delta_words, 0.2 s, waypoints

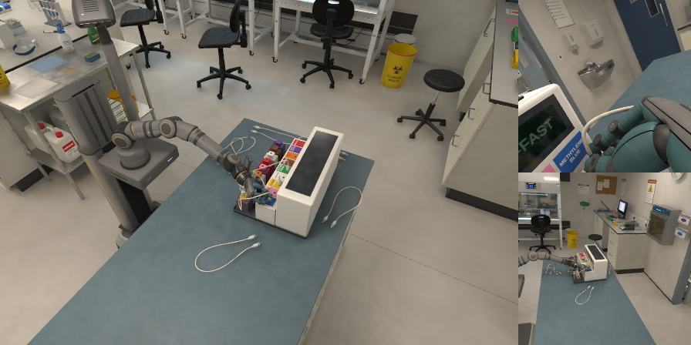R 31 968 790, 92 31 -22, -23 -1 -97, 3, tips 12 29 105, 19 41 105, 0 48 105. Base. Camera 1977, -1 72 69, 100 1 0

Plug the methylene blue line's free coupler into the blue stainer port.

R down 12 away 1 tipaway 0 close 3t504530486i497486493m504486493 B500500500
